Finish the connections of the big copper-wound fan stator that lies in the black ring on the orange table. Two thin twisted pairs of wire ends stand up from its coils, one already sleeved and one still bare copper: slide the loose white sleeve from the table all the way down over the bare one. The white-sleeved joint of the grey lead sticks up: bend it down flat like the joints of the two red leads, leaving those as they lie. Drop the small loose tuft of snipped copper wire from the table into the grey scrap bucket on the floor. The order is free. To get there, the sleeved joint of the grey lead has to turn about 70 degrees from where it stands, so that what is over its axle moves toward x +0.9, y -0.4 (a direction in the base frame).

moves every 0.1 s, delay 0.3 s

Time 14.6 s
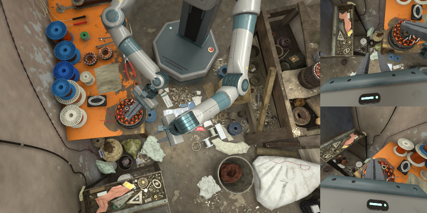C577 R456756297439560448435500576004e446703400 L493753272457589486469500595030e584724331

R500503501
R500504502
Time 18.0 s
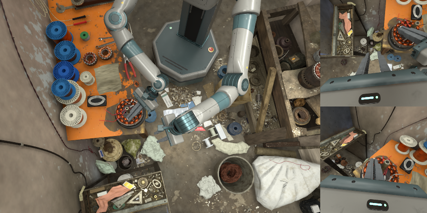C577 R456764297438558447435500576004e448706400 L493752272457589486469500595030e584724331

hold
hold
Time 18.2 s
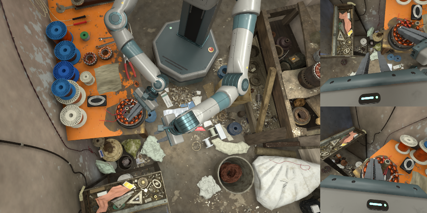C577 R456765297438558447435500576004e448706400 L493752272457589486469500595030e584724331

hold
hold
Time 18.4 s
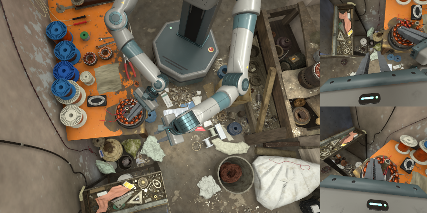C577 R456765297438557446435500576004e448706400 L494752272457589486469500595030e584724331

R501505502
R500501502502500498510
R500500502502500498506
hold
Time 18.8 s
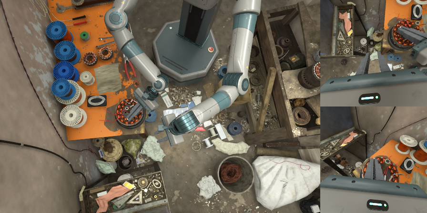C577 R456765297438557446435500576004e448706400 L494752272457589486469500595030e584724331

hold
R501495503
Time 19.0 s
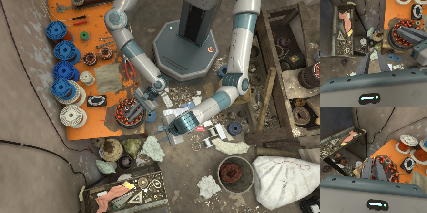C577 R456766297439559447435500576013e448706400 L493753272457589486469500595030e584724331

R505489505
R510481508
